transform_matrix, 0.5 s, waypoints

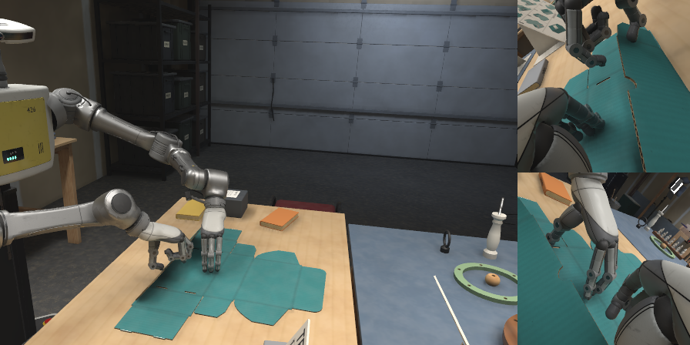R 690 -107 57, 12 8 -99, 79 59 14, 28, tips 15 20 123, 16 82 123, 7 47 80, -11 43 72. L 738 30 17, 2 -2 -100, -34 94 -3, 104, tips 9 8 133, 25 -112 135, 7 -112 135, -11 -113 131. Base. Camera 1142 -934 601, -25 92 -29, 96 27 4
right matrix: -0.599 0.793 0.116 0.690 0.801 0.593 0.079 -0.107 -0.006 0.140 -0.990 0.057; gripper: 0.028; thumb: 0.015 0.020 0.123; index: 0.016 0.082 0.123; middle: 0.007 0.047 0.080; ring: -0.011 0.043 0.072
left matrix: -0.939 -0.343 0.019 0.738 -0.343 0.939 -0.020 0.030 -0.011 -0.025 -1.000 0.017; gripper: 0.104; thumb: 0.009 0.008 0.133; index: 0.025 -0.112 0.135; middle: 0.007 -0.112 0.135; ring: -0.011 -0.113 0.131
base: 0.000 0.000 0.000

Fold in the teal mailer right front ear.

right matrix: -0.709 0.698 0.099 0.624 0.705 0.702 0.105 -0.163 0.004 0.144 -0.990 0.047; gripper: 0.029; thumb: 0.015 0.019 0.122; index: 0.016 0.081 0.124; ring: -0.011 0.044 0.071
left matrix: -0.939 -0.344 -0.001 0.735 -0.344 0.939 -0.001 0.033 0.001 -0.001 -1.000 0.004; gripper: 0.089; thumb: 0.010 0.006 0.133; middle: 0.007 -0.104 0.137
